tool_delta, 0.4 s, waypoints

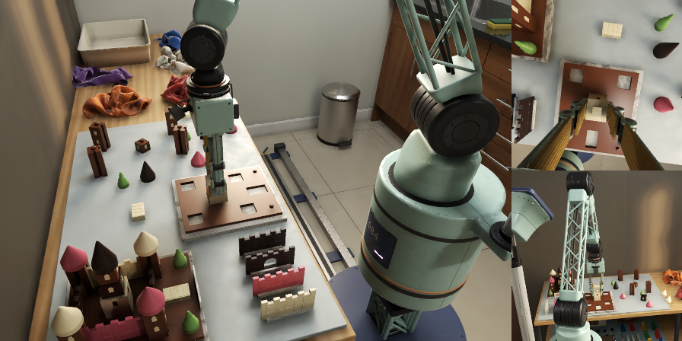R -98 588 753, 0 100 0, -28 0 96, 43. Base. Camera 1454, 0 60 80, 100 0 0

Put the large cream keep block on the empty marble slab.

R500500500500500500513
